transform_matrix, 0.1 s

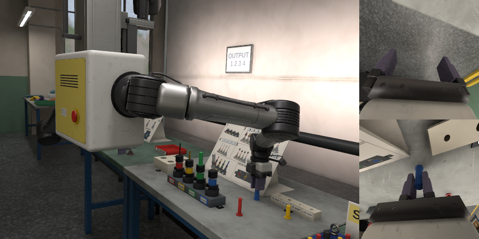R 568 -215 56, 0 0 -100, -26 -97 0, 17. L 257 369 118, 0 0 -100, 0 -100 0, 94. Base. Camera -395 -918 458, 62 78 -13, 78 -62 4
right matrix: 0.965 -0.262 0.001 0.568 -0.262 -0.965 -0.001 -0.215 0.001 0.000 -1.000 0.056; gripper: 0.017
left matrix: 1.000 0.000 0.000 0.257 0.000 -1.000 0.000 0.369 0.000 0.000 -1.000 0.118; gripper: 0.094
base: 0.000 0.000 0.000

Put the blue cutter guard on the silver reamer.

right matrix: 0.965 -0.262 0.001 0.568 -0.262 -0.965 -0.001 -0.215 0.001 0.000 -1.000 0.073; gripper: 0.009
